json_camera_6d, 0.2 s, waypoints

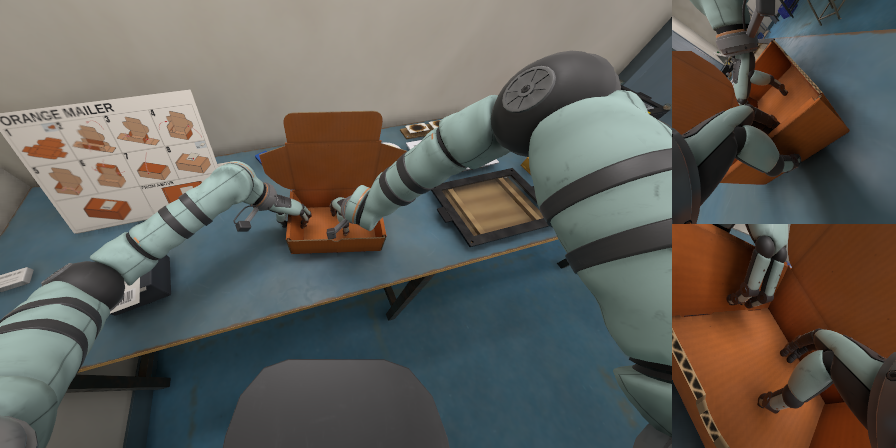R 11 -5 655, 0 55 83, -38 -77 51, 59, tips 12 3 104, 18 75 105, 3 75 105. L -111 3 628, 0 54 84, -98 17 -12, 23, tips 13 -24 104, 18 -58 105, 4 -60 105. Base. Head 0 46. Camera 553, 0 -56 -83
{"right": {"position": [0.011, -0.005, 0.655], "rotation": [-0.925, 0.314, -0.213, -0.379, -0.770, 0.512], "gripper": 0.059, "thumb": [0.012, 0.003, 0.104], "index": [0.018, 0.075, 0.105], "middle": [0.003, 0.075, 0.105]}, "left": {"position": [-0.111, 0.003, 0.628], "rotation": [0.211, 0.823, -0.528, -0.978, 0.175, -0.117], "gripper": 0.023, "thumb": [0.013, -0.024, 0.104], "index": [0.018, -0.058, 0.105], "middle": [0.004, -0.060, 0.105]}, "base": [0.000, 0.000, 0.000], "head": [0.002, 0.799]}

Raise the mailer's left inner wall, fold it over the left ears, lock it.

{"right": {"position": [0.013, 0.004, 0.667], "rotation": [-0.924, 0.317, -0.213, -0.381, -0.768, 0.514], "gripper": 0.058, "thumb": [0.013, 0.004, 0.105], "index": [0.018, 0.075, 0.106], "middle": [0.003, 0.074, 0.105]}, "left": {"position": [-0.113, 0.003, 0.631], "rotation": [0.212, 0.820, -0.532, -0.977, 0.176, -0.118], "gripper": 0.007, "thumb": [0.014, -0.038, 0.100], "index": [0.017, -0.047, 0.102], "middle": [0.004, -0.051, 0.102]}, "base": [0.000, 0.000, 0.000], "head": [0.003, 0.798]}
